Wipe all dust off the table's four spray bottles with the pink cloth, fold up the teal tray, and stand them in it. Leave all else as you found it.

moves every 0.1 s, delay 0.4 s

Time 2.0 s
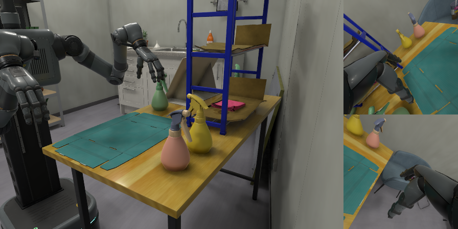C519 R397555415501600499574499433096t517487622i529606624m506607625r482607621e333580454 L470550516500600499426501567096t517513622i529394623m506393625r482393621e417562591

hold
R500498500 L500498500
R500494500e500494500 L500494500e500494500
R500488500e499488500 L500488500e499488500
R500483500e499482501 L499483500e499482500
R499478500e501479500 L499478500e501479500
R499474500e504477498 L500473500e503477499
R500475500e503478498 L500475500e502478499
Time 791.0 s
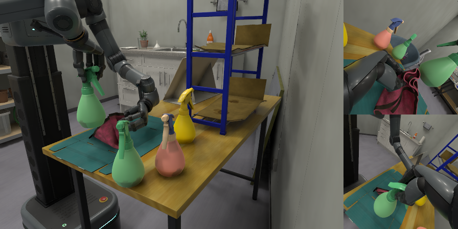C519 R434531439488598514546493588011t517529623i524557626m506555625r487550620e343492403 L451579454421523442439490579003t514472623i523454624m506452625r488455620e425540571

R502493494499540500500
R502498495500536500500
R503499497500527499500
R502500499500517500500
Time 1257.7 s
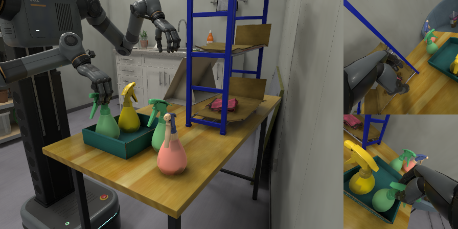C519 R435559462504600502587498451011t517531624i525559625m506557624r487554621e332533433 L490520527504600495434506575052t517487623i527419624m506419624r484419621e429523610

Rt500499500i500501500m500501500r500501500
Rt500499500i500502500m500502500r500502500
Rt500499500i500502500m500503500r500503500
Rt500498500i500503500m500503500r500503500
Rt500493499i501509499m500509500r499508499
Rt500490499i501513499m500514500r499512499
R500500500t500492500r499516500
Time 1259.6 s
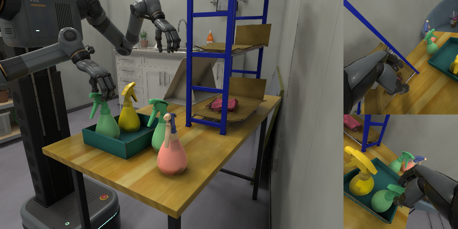C519 R435554462504600502587498451040t517519623i526575624m506575625r485575621e334533432 L490521527504600495434506575052t517487623i527419624m506419624r484419621e429523610

hold
hold
R509496497500501500500t500494500i501506500m500506500r499506500
R521491493500502500500t500488500i501511500m500512500r499511500e523496497
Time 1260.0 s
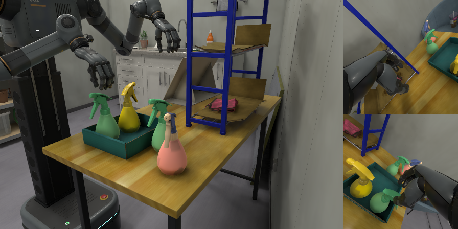C519 R435545462504600502587498451039t517519623i526575624m506575625r485575621e338533432 L490521527504600495434506575052t517487623i527419624m506419624r484419621e429523610

R533486489500503501500t500488500i501511500m500511500r499511500
R541483487499504501500m500507500
R545481486499505501500
R545481485500505500500
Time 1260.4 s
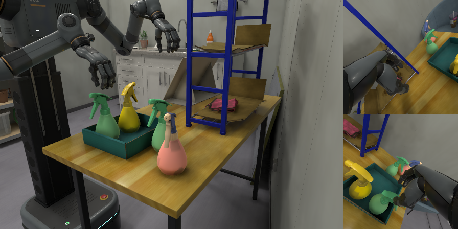C519 R439543461504600502587498450050t517514623i527580625m506580625r484580621e343532432 L490520527504600495434506575052t517487623i527419624m506419624r484419621e429523610

R543484485500504500500
R543489484499505500500
R544497483499505500500e532481503
R544506482499506500500e529482504
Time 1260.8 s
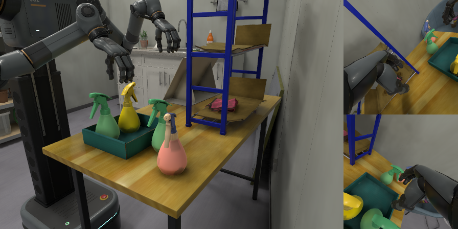C519 R458535455502600502583499444064t517506623i527587624m506587625r484587621e362528433 L490521527504600495434506575052t517487623i527419624m506419624r484419621e429523610

R543515481499506500500e526484507
R541519481499506500500e524486509
R533516484499505499500
R524512489499504499500
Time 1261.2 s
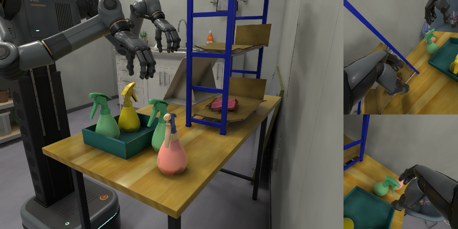C519 R477533448500600501578500438064t517506623i527587624m506587625r484587621e377520435 L490520527504600495434506575052t517487623i527419624m506419624r484419621e429523610

R512507494
hold
hold
hold
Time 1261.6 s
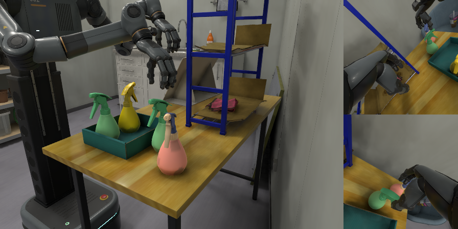C519 R491539442499600500574501432065t517506623i527587624m506587625r484587621e386514439 L490521527504600495434506575052t517487623i527419624m506419624r484419621e429523610

R499508500500502500500t500504500i500496500m500497500r500497500
R498516501500504500500t500506500i499494500m500495500r500495500
R497523502500503500500t500506500m500495500
R497525502500502500500t500505500i499495500m500495500r500495500
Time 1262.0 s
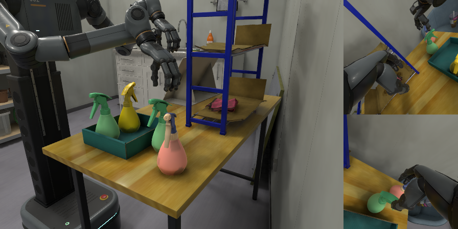C519 R492540441500600500573500432065t517506623i527587624m506587625r484587621e387514439 L490520527504600495434506575052t517487623i527419624m506419624r484419621e429523610

R497525501500503500500t500505500i500495500m500495500r500495500e496503499
R498523500500504500500i500495500m500495500r500495500e498498495
R499519499t500504500i500495500m500495500r500495500e499499497
R500516500t500504500i500495500m500495500r500495500
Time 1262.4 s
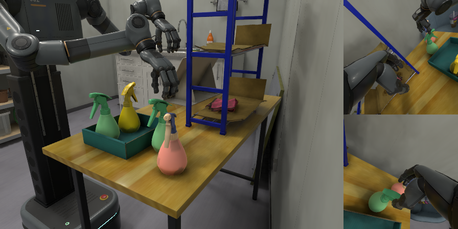C519 R491549442500600500570500429053t517512623i527581625m506582625r484582621e385517441 L490521527504600495434506575052t517487623i527419624m506419624r484419621e429523610

R500512501t500504500i500495500m500495500r500495500
R500508501t500504500i500496500m500495500r500495500
R500504500t500504500i500496500m500495500r500495500
Rt500504500i500496500m500495500r500495500
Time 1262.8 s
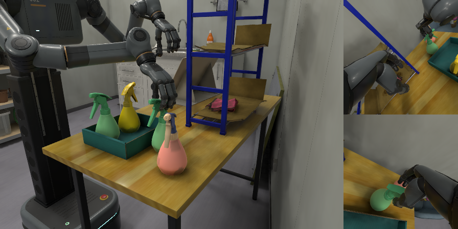C519 R491557441500600500568500426043t517516623i526575625m506576625r485576621e385516440 L490521527504600495434506575052t517487623i527419624m506419624r484419621e429523610

Rt500504500i500496500m500495500r500495500
Rt500504500i500496500m500495500r500495500
Rt500504500i500496500m500495500r500495500
Rt500504500i500496500m500495500r500495500
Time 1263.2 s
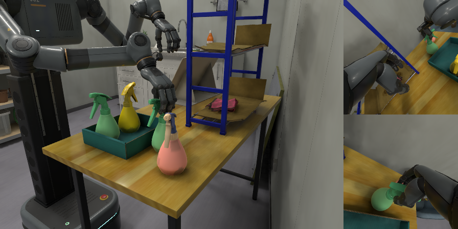C519 R491560442500600500568500426031t517522623i526569625m506569625r485569621e384517441 L490521527504600495434506575052t517487623i527419624m506419624r484419621e429523610

Rt500504500i500496500m500494500r500495500
Rt500504500i500495500m500494500r500495500
Rt500499500i500495500m500494500r500494500
Rt500499500i500495500m500494500r500494500
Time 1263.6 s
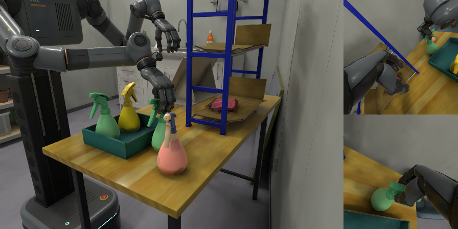C519 R491560442500600500568500426021t517526624i525564625m506563625r486563621e384517441 L490521527504600495434506575052t517487623i527419624m506419624r484419621e429523610

Ri500495500m500500499r501494500
Ri499495500r500495500
Rt501515497i500494498m500495498
Rt503529491i499488494m500490497r500496498
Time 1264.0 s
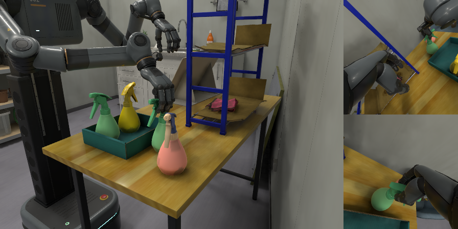C519 R491560442500600500568500426015t517526624i525559625m506557625r487556621e384517441 L490521527504600495434506575052t517487623i527419624m506419624r484419621e429523610

Rt504538484i499482491m500488495r501493497
hold
Rt504537484i498480491m500488494r500494497
Rt504536484
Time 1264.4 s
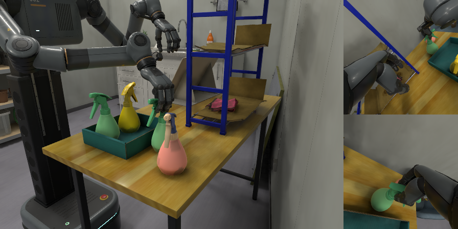C519 R491560442500600500568500426013t517527624i524557625m506555624r487553622e384517441 L490521527504600495434506575052t517487623i527419624m506419624r484419621e429523610

R499498500
R499488500
R500476500
R501462500
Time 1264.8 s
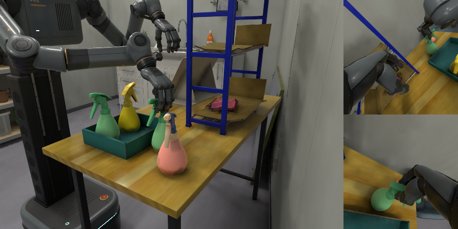C519 R491560442500600500568500426011t517529624i524557625m506555625r487552621e384517441 L490521527504600495434506575052t517487623i527419624m506419624r484419621e429523610

R500452502500499499500
R497448508499493497500e501489488
R494450516498486496500e495491485
R491456523498480495500e491496485
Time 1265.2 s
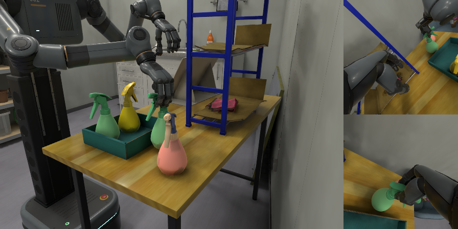C519 R491553442500600500568500426011t518529623i524558625m506555625r487552621e385517440 L490521527504600495434506575052t517487623i527419624m506419624r484419621e429523610

R488466527499475495500e488500486
R484485530499470498500e484504487
R481503532499467502500e482505488
R479519533500464505500t503535485i498479490m500487494r500496498e481506489
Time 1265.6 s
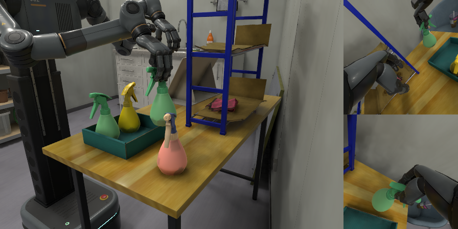C519 R489530448506600498580494440011t518529623i524558625m506555625r487552621e384512434 L490521527504600495434506575052t517487623i527419624m506419624r484419621e429523610

R478526534500463506500e482506491
R481524528500470505500e487504494
R486518521501478503500
R493510511501488502500
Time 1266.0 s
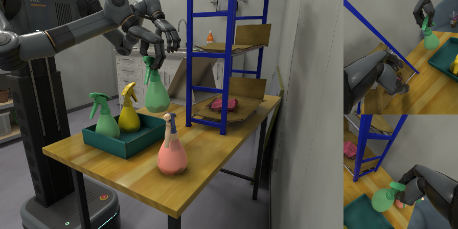C519 R481530462506600499599494485011t518529623i524558625m506555625r487552621e376514428 L490521527504600495434506575052t517487623i527419624m506419624r484419621e429523610

hold
hold
hold
hold
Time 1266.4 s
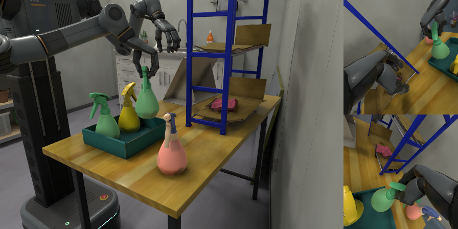C519 R475538470501600500598499518011t518529623i524557625m506555625r487552621e373515427 L490521527504600495434506575052t517487623i527419624m506419624r484419621e429522610

R499499501
hold
hold
R499505500500499499500
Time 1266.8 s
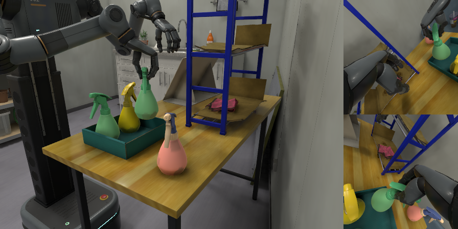C519 R475538470500600500598500519011t518529623i524557625m506555625r487552621e372515427 L490521527504600495434506575052t517487623i527419624m506419624r484419621e429522610

R498512500501498498500
R498517500501497498500
R498520501500497498500
R498523501t502535485m500486493
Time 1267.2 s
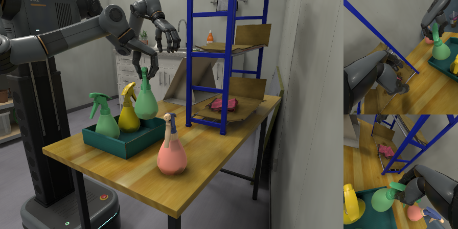C519 R474539471501600500598499519011t518529623i524557625m506555625r487552621e372516427 L490521527504600495434506575052t517487623i527419624m506419624r484419621e429522610

R499523501500500499500
R500522501
R499521500
R499516500
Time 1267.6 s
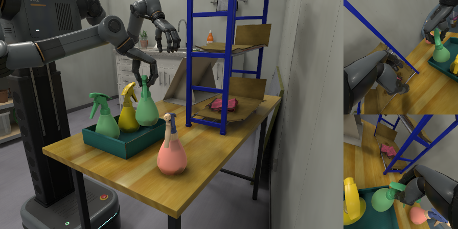C519 R474548471503600500597497523011t518529623i524557625m506555625r487552621e368519427 L490521527504600495434506575052t517487623i527419624m506419624r484419621e429522610

R499511500
R500507500
R500505500
hold
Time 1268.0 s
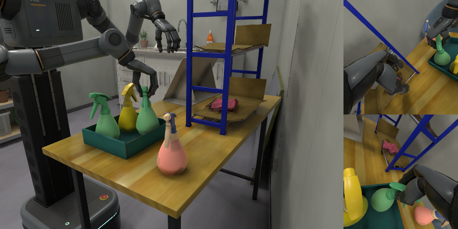C519 R474557471503600501597497522011t517529623i524557625m506555625r487552621e366522429 L490521527504600495434506575052t517487623i527419624m506419624r484419621e429522610

hold
R499502500t501527491i499484494m500489495r500497499
Rt500510497i500494498m500496498r500499500
Rt500499500i500501500m500501500r500501500
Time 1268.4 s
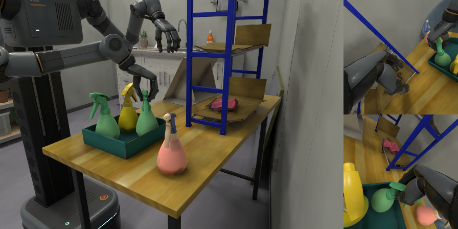C519 R474559471504600500597496522011t517529623i524557625m506555625r487552621e366523430 L490521527504600495434506575052t517487623i527419624m506419624r484419621e429522610

Rt500499500r500501500
Rt500499500i500502500m500502500r500502500
Rt500499500i500502500m500502500r500503500
Rt500496500i501506500m500507500r499507500
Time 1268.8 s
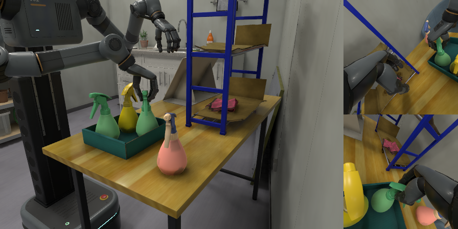C519 R474559471504600500597496522012t517528624i524558625m506555625r487553621e366523430 L490521527504600495434506575052t517487623i527419624m506419624r484419621e429522610

R500500500t500492500i501513500m500515500r499513500
Rt500490499i501514499m500515499r499516500
Rt500495500i501509500m500511500
Rm500505500r499508500
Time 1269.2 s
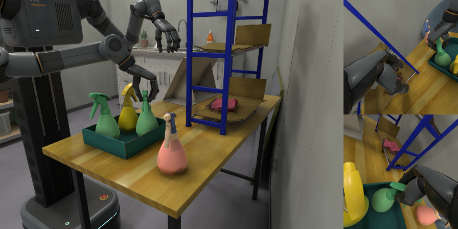C519 R474560471504600501597496522019t517525624i525562625m506559625r487557621e366523430 L490521527504600495434506575052t517487623i527419624m506419624r484419621e429523610

Rt500501500
R500499500
R500495500
R500489500
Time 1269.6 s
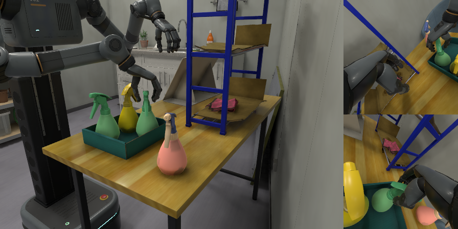C519 R474560471504600501597496522041t517517624i526575625m506574625r485573621e366523430 L490521527504600495434506575052t517487623i527419624m506419624r484419621e429522610

R500481500
R500475500
R500472500
R500472499
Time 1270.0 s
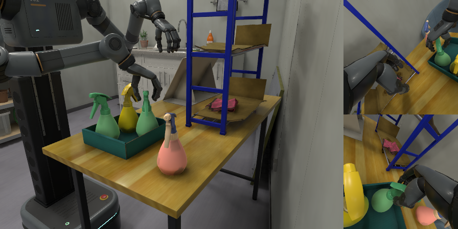C519 R474558471504600501597496522040t517518623i526575625m506575625r485574621e366522429 L490521527504600495434506575052t517487623i527419624m506419624r484419621e429522610

R500482500
hold
hold
R500500500
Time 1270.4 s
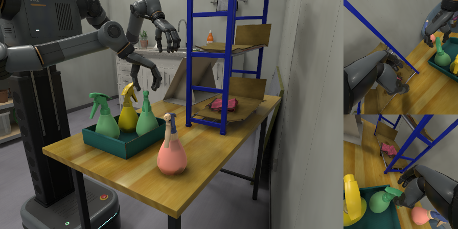C519 R474548471504600501597496522040t517518623i526575625m506575625r485574621e368520428 L490521527504600495434506575052t517487623i527419624m506419624r484419621e429522610

R500499498500501500500t499498501i500502500m500503500r500503500
R502497490500505499500t499492501i501508500m500508500r499509500
R505494479499510498500t500488500i501512500m500512500r499512500
R507491467498517498500
R509488457497522497500
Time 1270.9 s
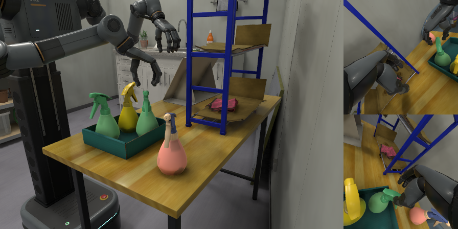C519 R474545471504600501598496522041t517518623i526575625m506575625r485575621e369519427 L490521527504600495434506575052t517487623i527419624m506419624r484419621e429522610

R512489453498521497500e502494495
R514492452499517499500
R517495452499511500500
R519498453500506501500
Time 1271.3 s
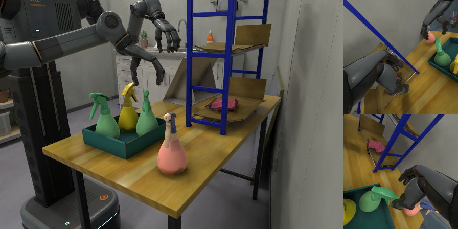C519 R477541457507600497600493499063t517507624i527586625m506587625r484587621e368519426 L490521527504600495434506575052t517487623i527419624m506419624r484419621e429522610

R521501453501501502500
R522502453502499503500
R522502453502498503500
R521502456502498502500
